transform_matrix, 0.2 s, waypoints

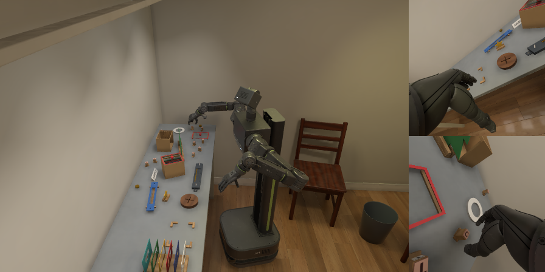R 351 -637 922, 2 -34 -94, 100 5 0, 30, tips 12 10 104, 13 69 105, 5 36 62, -8 34 56, -18 33 50. L 301 421 1074, 0 0 -100, -100 0 0, 81, tips 13 10 103, 18 -89 104, 3 -90 105, -11 -90 102, -24 -88 86. Base. Camera 626 1552 2079, -15 -85 -50, -98 18 -2
right matrix: -0.046 0.999 0.019 0.351 0.938 0.050 -0.343 -0.637 -0.344 0.002 -0.939 0.922; gripper: 0.030; thumb: 0.012 0.010 0.104; index: 0.013 0.069 0.105; middle: 0.005 0.036 0.062; ring: -0.008 0.034 0.056; little: -0.018 0.033 0.050
left matrix: 0.000 -1.000 -0.002 0.301 -1.000 0.000 -0.001 0.421 0.001 0.002 -1.000 1.074; gripper: 0.081; thumb: 0.013 0.010 0.103; index: 0.018 -0.089 0.104; middle: 0.003 -0.090 0.105; ring: -0.011 -0.090 0.102; little: -0.024 -0.088 0.086
base: 0.000 0.000 0.000

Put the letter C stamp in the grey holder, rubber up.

right matrix: -0.046 0.999 0.019 0.352 0.938 0.050 -0.343 -0.638 -0.344 0.002 -0.939 0.921; index: 0.012 0.068 0.105; ring: -0.009 0.034 0.056
left matrix: 0.000 -1.000 -0.002 0.301 -1.000 0.000 -0.001 0.420 0.001 0.002 -1.000 1.074
